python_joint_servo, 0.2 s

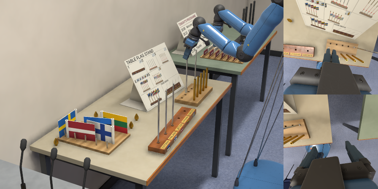R joints 20 21 95 0 -115 -20, 519 -373 1033, 0 0 -100, 0 -100 0, 94. L joints -17 21 97 -4 -99 11, 598 72 1062, 33 -3 -94, -9 -100 1, 7. Torso joints 817. Base. Camera -108 2367 1865, 36 -84 -40, -92 -39 -1
right.servo_j([0.345, 0.360, 1.653, 0.001, -2.010, -0.345])
right.gripper.move(0.094)
left.servo_j([-0.296, 0.374, 1.687, -0.063, -1.730, 0.185])
left.gripper.move(0.007)
torso.move(0.817)
base.move(0.000, 0.000, 0.000)

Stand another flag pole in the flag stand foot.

right.servo_j([0.344, 0.359, 1.654, 0.000, -2.011, -0.344])
left.servo_j([-0.192, 0.325, 1.758, -0.032, -1.749, 0.092])
left.gripper.move(0.000)
